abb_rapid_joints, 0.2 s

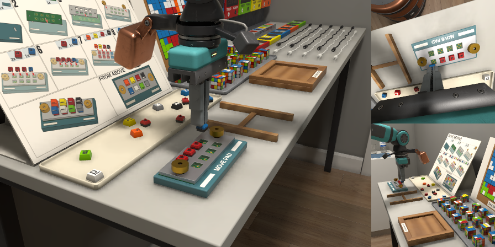R joints -50 4 106 0 70 26, 459 475 62, 0 -1 -100, -41 91 -1, 3. Camera 20 819 293, 74 -54 -40, -59 -81 -1
MoveAbsJ [-50.2,4.0,105.7,-0.4,70.4,26.0], vmax, fine, tool0;
g_MoveTo 2.7;

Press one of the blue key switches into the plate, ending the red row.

MoveAbsJ [-50.7,3.8,106.0,-0.5,70.3,24.3], vmax, fine, tool0;
g_MoveTo 0.5;
